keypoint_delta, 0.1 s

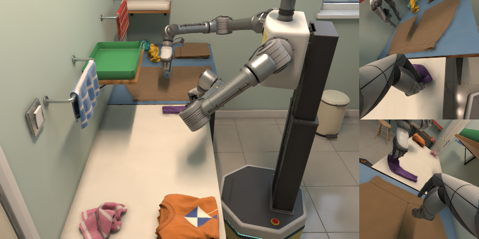R -73 840 1736, 0 100 0, -17 -1 -99, 22, tips 14 24 134, 16 78 136, 7 47 80, -11 43 72. L 99 931 1472, 9 99 -9, 63 -12 -77, 0, tips 17 -41 133, 18 -59 134, 7 -49 68, -12 -47 60. Base. Camera 984, 0 57 82, 100 1 0

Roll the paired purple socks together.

R500500500499500496501500504t500499500i500500500m500500499r500500499 L489496514518493478511499483t500491497i501508497m500501501r500500500 B500500500
